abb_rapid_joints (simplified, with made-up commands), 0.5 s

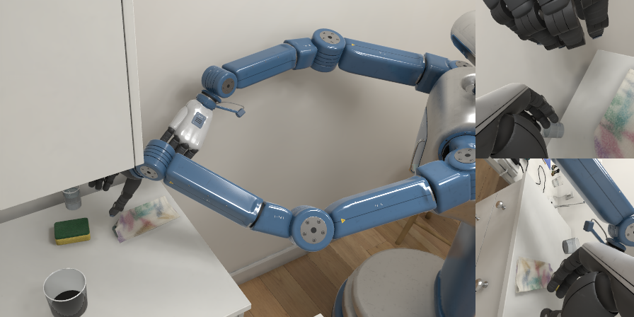R joints 101 -6 -96 50 109 -43 -57, 911 308 136, 56 8 -83, -13 99 1, 30, tips 21 40 176, 30 92 178, 6 92 178, -18 93 173, -39 96 155. L joints 73 32 -31 51 60 -67 -61, 1047 468 91, 43 26 -87, -62 78 -7, 84, tips 21 -14 177, 30 -119 178, 6 -119 177, -18 -120 173, -39 -122 155. Torso joints 225. Camera 464 1552 1206, 15 -77 -62, -97 -23 5
T_ROB_R: MoveAbsJ [100.8,-5.9,-95.9,49.5,109.1,-42.6,-56.8], v10, fine, tool0;
T_ROB_R: g_MoveTo 30.5;
T_ROB_R: Set_thumb [21.5,40.4,176.4];
T_ROB_R: Set_index [29.7,92.0,178.1];
T_ROB_R: Set_middle [5.7,92.4,177.8];
T_ROB_R: Set_ring [-17.6,92.7,172.8];
T_ROB_R: Set_little [-38.8,95.5,154.8];
T_ROB_L: MoveAbsJ [72.7,32.2,-31.4,50.6,60.5,-66.8,-60.9], v10, fine, tool0;
T_ROB_L: g_MoveTo 83.6;
T_ROB_L: Set_thumb [20.9,-14.1,176.6];
T_ROB_L: Set_index [29.5,-118.8,178.1];
T_ROB_L: Set_middle [5.6,-119.3,177.5];
T_ROB_L: Set_ring [-17.9,-119.6,173.0];
T_ROB_L: Set_little [-39.0,-121.9,155.3];
Set_torso [225.4];

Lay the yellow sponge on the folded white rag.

T_ROB_R: MoveAbsJ [104.7,-8.6,-93.7,42.2,108.1,-55.3,-37.7], v150, fine, tool0;
T_ROB_R: g_MoveTo 30.8;
T_ROB_R: Set_thumb [21.4,40.1,176.4];
T_ROB_R: Set_index [29.8,91.8,178.1];
T_ROB_R: Set_middle [5.6,92.7,177.6];
T_ROB_R: Set_ring [-18.0,92.3,172.8];
T_ROB_R: Set_little [-38.8,95.6,154.7];
T_ROB_L: MoveAbsJ [72.9,32.6,-30.9,49.0,60.7,-62.8,-67.6], v60, fine, tool0;
T_ROB_L: g_MoveTo 84.3;
T_ROB_L: Set_thumb [21.0,-14.3,176.6];
T_ROB_L: Set_index [29.5,-118.4,178.1];
T_ROB_L: Set_middle [5.7,-119.8,177.5];
T_ROB_L: Set_ring [-17.8,-119.3,173.0];
T_ROB_L: Set_little [-39.0,-123.0,155.3];
Set_torso [226.5];
